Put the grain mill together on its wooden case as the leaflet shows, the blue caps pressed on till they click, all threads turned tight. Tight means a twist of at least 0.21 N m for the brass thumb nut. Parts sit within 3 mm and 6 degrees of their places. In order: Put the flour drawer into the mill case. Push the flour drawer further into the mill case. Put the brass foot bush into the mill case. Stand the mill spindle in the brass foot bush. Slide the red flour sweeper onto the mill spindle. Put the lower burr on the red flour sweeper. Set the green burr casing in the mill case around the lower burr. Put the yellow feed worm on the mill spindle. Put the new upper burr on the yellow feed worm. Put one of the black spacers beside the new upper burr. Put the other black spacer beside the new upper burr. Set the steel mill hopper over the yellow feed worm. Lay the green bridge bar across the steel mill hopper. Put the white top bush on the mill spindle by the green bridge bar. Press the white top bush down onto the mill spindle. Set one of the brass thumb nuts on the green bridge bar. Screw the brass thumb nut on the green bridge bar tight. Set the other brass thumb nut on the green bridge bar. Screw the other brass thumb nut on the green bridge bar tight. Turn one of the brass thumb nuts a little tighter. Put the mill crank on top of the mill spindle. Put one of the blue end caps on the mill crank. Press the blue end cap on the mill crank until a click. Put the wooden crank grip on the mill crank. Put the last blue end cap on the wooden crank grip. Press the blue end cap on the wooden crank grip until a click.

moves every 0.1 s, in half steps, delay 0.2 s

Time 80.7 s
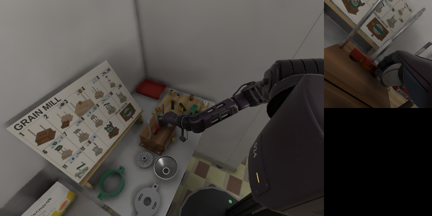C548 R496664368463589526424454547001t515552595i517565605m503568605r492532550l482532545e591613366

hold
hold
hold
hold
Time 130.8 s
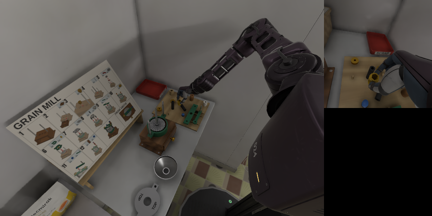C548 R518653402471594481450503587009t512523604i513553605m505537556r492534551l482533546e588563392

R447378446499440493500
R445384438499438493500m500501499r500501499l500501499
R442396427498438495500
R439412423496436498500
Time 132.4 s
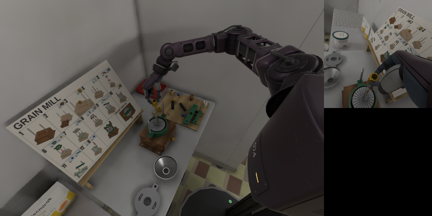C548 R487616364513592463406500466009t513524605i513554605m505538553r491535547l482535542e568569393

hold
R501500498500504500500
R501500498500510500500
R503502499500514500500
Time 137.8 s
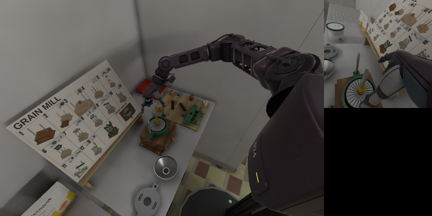C548 R484632368513592463405501468069t513486602i519594602m504542579r491538573l482532546e564576391

Ri501513490m500513508r500512508
Rm500515507r500513507
Ri500504496m500516505r499514506
Rm500516504r499515505
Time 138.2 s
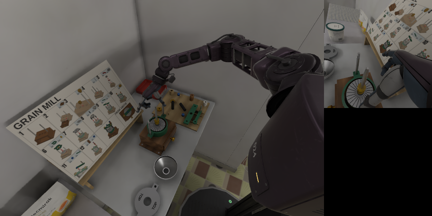C548 R484632368513592463405501468080t513484601i521612590m504556591r490550585l482532546e564576391

Rm500517502r499516503
R501494498m499513502r500514502
R501480498m499510502r500511502e500482500
R501462498m500507502r500508502e500462500
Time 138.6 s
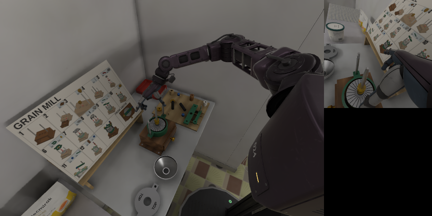C548 R484632368513592463405501468080t513484601i521616587m504574597r489566592l482532546e564576391

R499450497m500507502r500506502e500450500
R500450496m500507501r500506502e500452500
R500454496m500507501r499506502e500454500
R501468498m500506501r499506501e500466500
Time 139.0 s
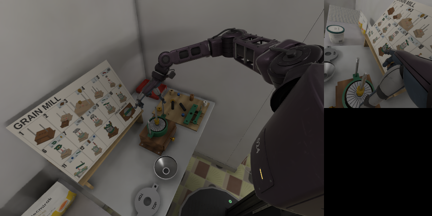C548 R485626368513592463405501468080t513484601i522616586m504588600r489581595l482532546e564570391

Rm500506501r499506501
Rm500506500r500506501
Rm500506500r500506500
Rm500506499r500506500
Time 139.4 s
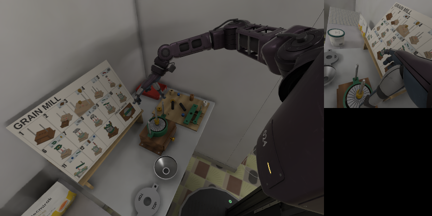C548 R485619368513592463405501468080t513484601i522616586m504596601r488588597l482532546e564563391

Rm500506499r500506499
Rm500505499r501499503
Rm500505499r500506499
Rr499507498
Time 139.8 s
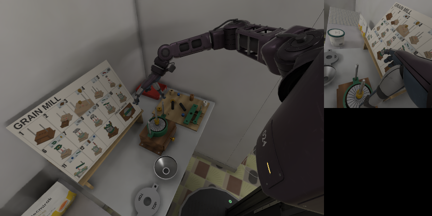C548 R485619368513592463405501468080t513484601i522616586m503606601r488598597l482532546e564563391

Rr499510496
Rr499507497
hold
hold
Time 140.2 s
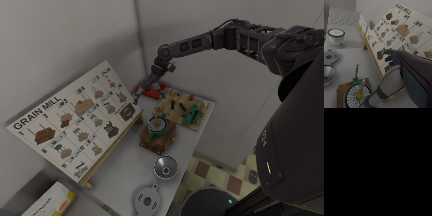C548 R485619368513592463405501468080t513484601i522616586m503610600r488606595l482532546e564563391

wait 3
R495506468500504500500
R490514435501512503500
R486526401501522503500
R485530382500530504500
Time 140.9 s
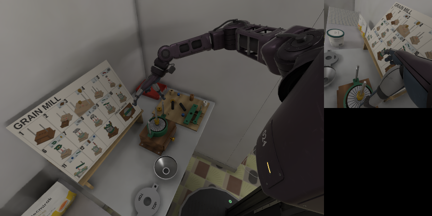C548 R484620366512592463405501469080t513484601i522616586m503610600r487608594l482532546e564563391

R486534376497534505500
R488534377495538509500e486562476
R489542382493540508500e492598457
R489550378492544510500
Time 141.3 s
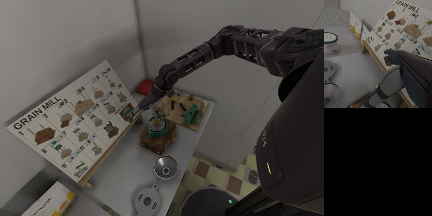C548 R481626343502592461401498489080t513484601i522616586m503610600r487608594l482532546e562567390

R490558381491546509500
R493566380492548507500
R495578385493550505500
R498588387494552503500e517622349
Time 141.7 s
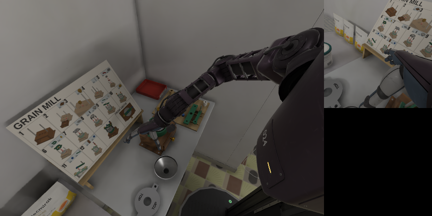C548 R479636319486589457402493518080t513484601i522616586m503610600r487608594l482532546e560589378

R499592394497554501500e518600339
R501600398501556498500e514580325
R500602409506558497500e502554330
R501600419507556495500e486530342
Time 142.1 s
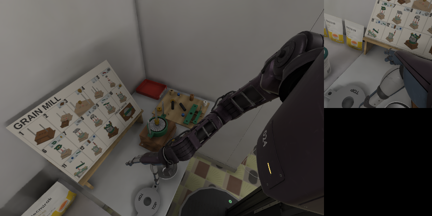C548 R478653298470587461415493552080t513484601i522616586m503610600r487608594l482532546e563613350

R502586435507546495500e479512372
R502568460506530497500
R501546482504514497500
R500522496
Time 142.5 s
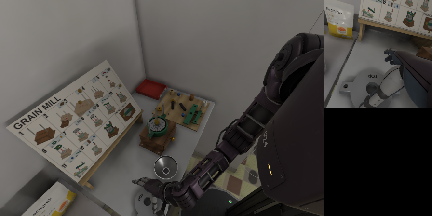C548 R478670284462589475435493576080t513484601i522616586m503610600r487608594l482532546e562621320

R500506500
R500500500500500500500
hold
R498502499
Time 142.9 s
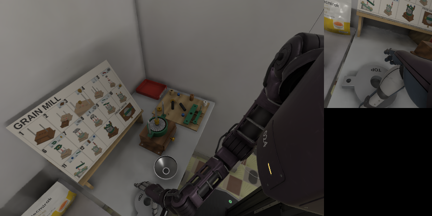C548 R478676282462590479440493580080t513484601i522616586m503610600r487608594l482532546e560621314

R497512501
R497522501500502500500
R497526501
R498522499
hold
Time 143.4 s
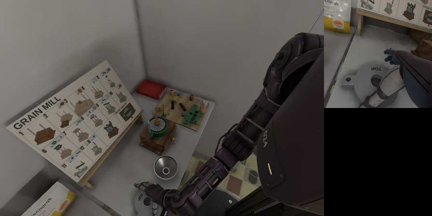C548 R478678283461590479440493580080t513484601i522616586m503610600r487608594l482532546e560621313

hold
hold
hold
hold
R500502500
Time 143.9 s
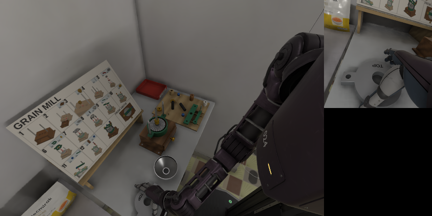C548 R478681283461590479441493580080t513484601i522616586m503610600r487608594l482532546e559620312

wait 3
Rt500503501m500490504r501493504
Rt499515503m500482507r502484508
Rt499523504m500480507r501481509
Rt497529504m500479504r501482506
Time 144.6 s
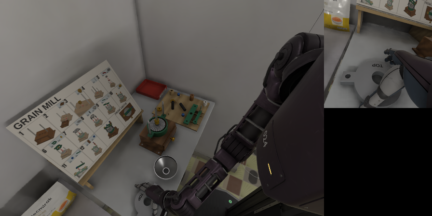C548 R478681283461590479441493580080t513485601i522616586m503608601r487607595l482532546e559620312

Rt495531503m500479503r501480505
Rt500529503r501480505
R500502500500500500500t504529503r502480505
Rt503530503
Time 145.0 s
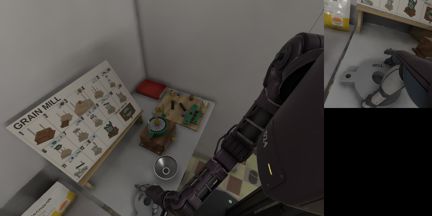C548 R478681283461590479441493580080t512491603i522616586m503595606r488596600l482532546e559620312

Rt497531503
Rt488531501
hold
hold
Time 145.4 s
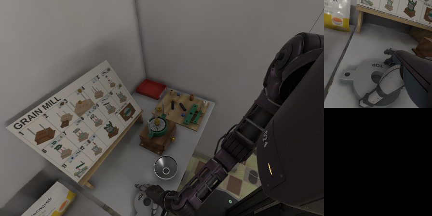C548 R478681283461590480441492580080t516491603i522616586m503594606r488594601l482532546e559620312

hold
R500482500
R499458502
R493420505498498504500
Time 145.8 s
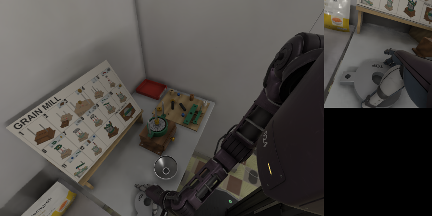C548 R478681283461590480441492580080t511490603i522616586m503593606r488594601l482532546e559620312

R490392515496494507500e514502542
R483376534492490510500e511500563
R479366555491488513500e505496578
R477370574492486518500e506490590
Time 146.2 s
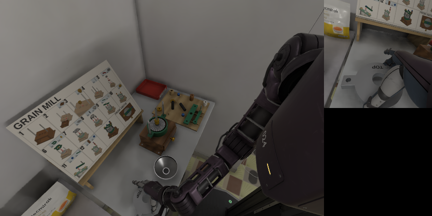C548 R477668284460589478440493579080t507489602i522616586m502592607r487594601l482532546e562621316

R480378587496486520500e505482599
R492394598501490519500e509476601
R501398606506494517500e515470602
R513408610510498515500e524464598
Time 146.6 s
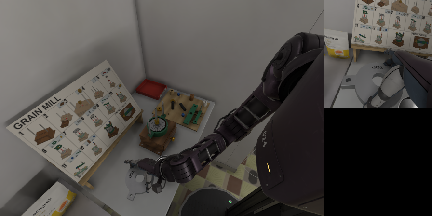C548 R472644297454583470434490574080t507489602i522616586m502592607r487594601l482532546e563619333

R522414610514502512500e529458593
R531424610516504509500e535452590
R537430616516508504500e539444590
R542442623513510498500e546432591
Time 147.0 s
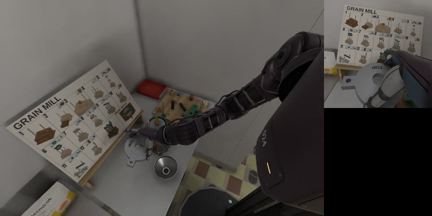C548 R474626319446580473434480572080t506489602i522616586m502592607r487594601l482532546e567612353

R544460624510512490500e546420587
R544492620499514477500e543414580
R540518611490516469500e534418567
R528540582488514473500e523444542
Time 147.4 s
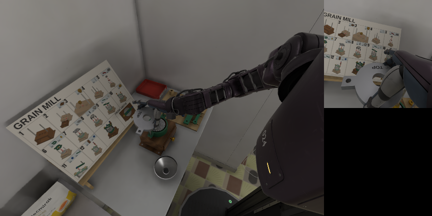C548 R481616344446582483437474574080t506489602i522616586m502592607r487594601l482532546e576600370

R516542545492508482500e512474516
R507530513496504491500e505494503
Re502498501
R502498496
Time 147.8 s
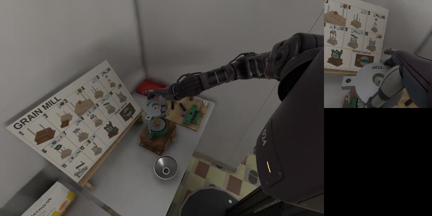C548 R487623361459589480441490580080t506489602i522616586m502592607r487594601l482532546e581589379

hold
hold
hold
hold
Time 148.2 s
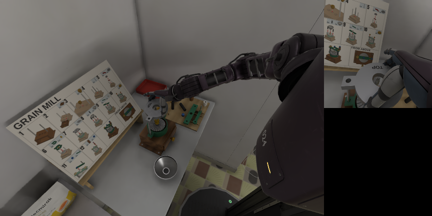C548 R487625361460589480441492580080t506489602i522616586m502592607r487594601l482532546e581589379

R503492495
hold
hold
hold
hold
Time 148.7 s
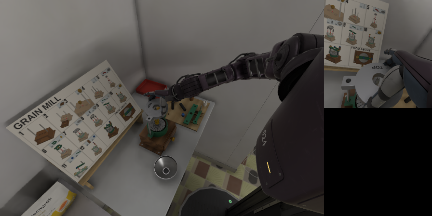C548 R488624361460589480441491580080t506489602i522616586m502592607r487594601l482532546e581589379

R499496497499502502500
R498496499494502506500
R498500499492504507500
R499502502493504508500
R500504500
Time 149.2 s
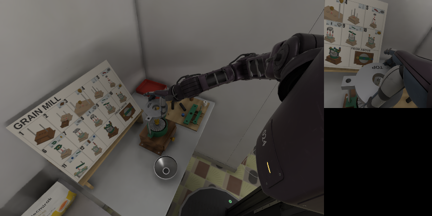C548 R487625361458588479442492581080t506489602i522616586m502592607r487594601l482532546e581589379

R501506498
R502506496500500500500
R502506496
R502506496
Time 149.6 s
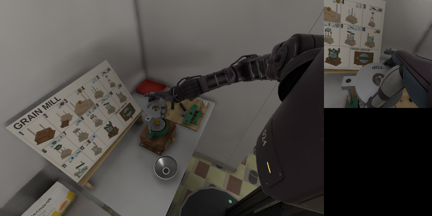C548 R487627361455586477444492582080t506489602i522616586m502592607r487594601l482532546e583590378

R501506498
R501506498
R501508498
R502508496
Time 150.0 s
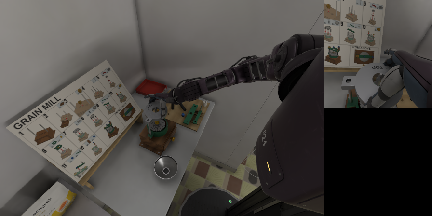C548 R487629361455586477444493582080t506489602i522616586m502592607r487594601l482532546e583591377

R502506496
R502506496
R501506498
R503502499
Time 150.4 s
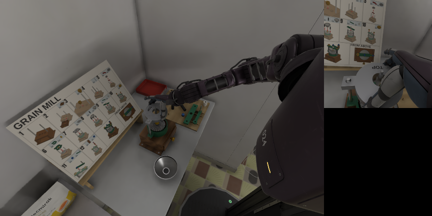C548 R487631361455586477444493582080t506489602i522616586m502592607r487594601l482532546e584592376

hold
hold
hold
R501516498
R501538498
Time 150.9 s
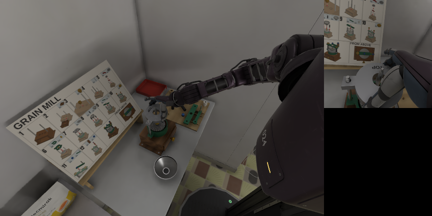C548 R487633361455586477444493582080t506489602i522616586m502592607r487594601l482532546e584593375

R502550496e502518483
R501542498e501514487
R502540496e501514487
R502540496e500516484
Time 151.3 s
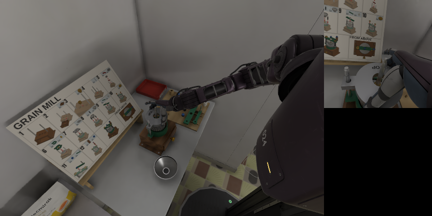C548 R487640361455586477444493582080t506489602i522616586m502592607r487594601l482532546e584596373

R503538499e500514484
R501534498e501512487
R501524498e499510490
R502518496e499508493
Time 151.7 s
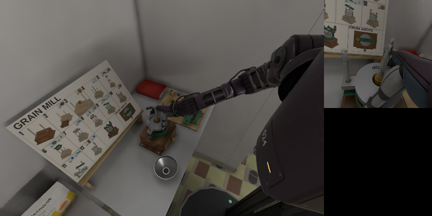C548 R487649362455586477444493582080t506489602i522616586m502592607r487594601l482532546e584599369

R503506499e501502498
Re499498502
hold
hold
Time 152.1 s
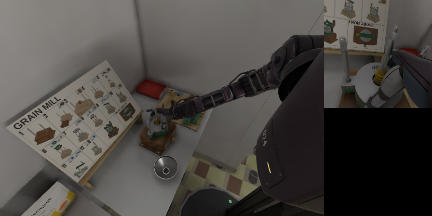C548 R487653361455586477444492582080t506489602i522616586m502592607r487594601l482532546e584601368

Rt501511503m500507499r500502499
Rt511485494m500517494r497518490
R501498498t515483492m500520491r497518489
Rt517483491m500518490r497517488
R499504497t501495496m500505497r500504497
R499504497t493505503m501498501r502497502
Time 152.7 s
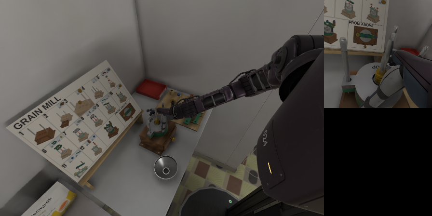C548 R487652361455586477444492582080t512484601i522616586m502603604r486604596l482532546e584601368

Rt491509506m501495503r503494505
Rt495509505
hold
hold
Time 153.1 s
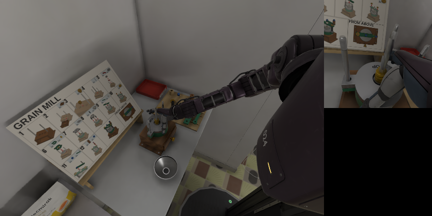C548 R487653361455586477444493582080t515478598i522616586m503611599r486610592l482532546e584601368

hold
hold
R498500499
hold
hold
R498500499
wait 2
R508484490
R518468485
